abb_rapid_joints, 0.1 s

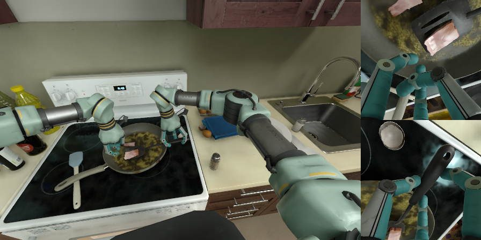R joints 86 17 -93 74 -134 118 27, 559 -124 141, -9 -18 -98, -98 17 6, 44, tips 0 -8 145, 33 24 147, -32 24 148. L joints 94 25 -107 82 -110 89 -68, 565 138 139, -1 0 -100, -14 -99 0, 21, tips 0 -28 101, 12 -7 147, -12 -7 147. Torso joints 466. Base. Head -15 40. Camera 110 -22 651, 73 -20 -65, -27 -96 0
T_ROB_R: MoveAbsJ [85.8,17.2,-93.3,73.6,-133.8,118.1,26.5], vmax, fine, tool0;
T_ROB_R: g_MoveTo 43.7;
T_ROB_R: Set_thumb [0.0,-8.2,145.3];
T_ROB_R: Set_index [33.1,24.3,146.9];
T_ROB_R: Set_middle [-32.5,24.0,147.6];
T_ROB_L: MoveAbsJ [94.1,24.8,-107.4,82.1,-110.4,89.5,-68.2], vmax, fine, tool0;
T_ROB_L: g_MoveTo 21.1;
T_ROB_L: Set_thumb [0.0,-28.3,100.7];
T_ROB_L: Set_index [11.8,-7.1,146.9];
T_ROB_L: Set_middle [-11.6,-7.1,146.7];
Set_torso [465.9];
Set_base [0.0,0.0,0.0];
Set_head [-15.5,40.0];

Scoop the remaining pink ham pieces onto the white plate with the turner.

T_ROB_R: MoveAbsJ [85.9,17.4,-93.2,73.5,-133.7,118.1,26.2], vmax, fine, tool0;
T_ROB_R: g_MoveTo 28.7;
T_ROB_R: Set_thumb [0.0,14.5,130.9];
T_ROB_R: Set_index [32.1,7.8,144.9];
T_ROB_R: Set_middle [-30.3,6.5,145.1];
T_ROB_L: MoveAbsJ [93.9,24.4,-107.4,81.1,-110.3,89.4,-68.8], vmax, fine, tool0;
T_ROB_L: g_MoveTo 20.6;
T_ROB_L: Set_thumb [0.0,-28.2,100.7];
T_ROB_L: Set_index [11.8,-6.9,146.9];
T_ROB_L: Set_middle [-11.7,-7.1,146.7];
Set_base [0.0,-0.1,0.0];
Set_head [-15.5,39.9];
